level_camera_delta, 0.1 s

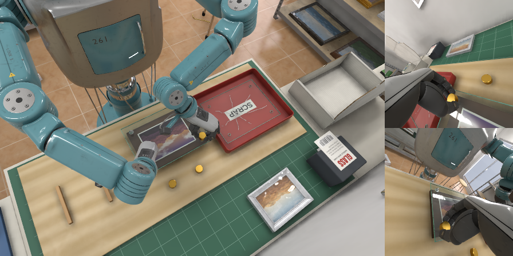R -87 703 228, -1 100 -1, 17 1 99, 18, tips 15 30 124, 24 62 125, 6 63 125. L 76 703 326, 0 100 0, -99 -1 10, 16, tips 16 -30 124, 23 -61 125, 6 -63 125. Base. Camera 768, 6 89 45, 100 -6 0

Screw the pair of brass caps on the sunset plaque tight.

R500500500500539499485t501510498i499495499m500494498 L500499501500539500485t501486496i499508498m500507497 B500500500
